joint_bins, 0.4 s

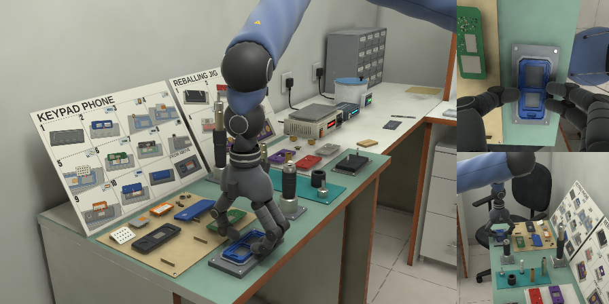R joints 112 24 -121 125 -61 4 18, 582 -58 19, -1 0 -100, -98 19 1, 40, tips 0 -31 159, 15 31 160, -15 31 160. Torso joints 566. Camera 268 654 508, 41 -84 -35, -90 -43 -3

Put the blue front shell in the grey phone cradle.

127 128 128 128 128 127 128 66 128 123 130 128 132 129 128 132 129 128
